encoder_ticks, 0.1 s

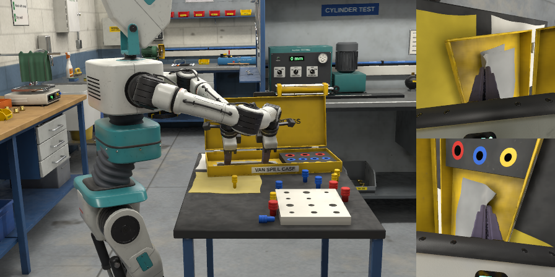R joints 70 35 -81 83 -93 57 65, 571 -80 36, 20 47 -86, -33 -79 -51, 2. L joints 88 -16 -111 70 81 -98 65, 434 -21 36, 20 47 -86, 33 79 52, 2. Torso joints 370. Base. Camera -475 -1713 576, 43 88 -22, 90 -44 -3
2843,2451,1130,2987,985,2693,2787,2,3047,1866,789,2850,2972,929,2782,2,370,0,0,2048

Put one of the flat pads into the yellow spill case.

2841,2455,1132,2990,987,2690,2785,0,3047,1863,789,2847,2973,927,2782,0,370,0,0,2048
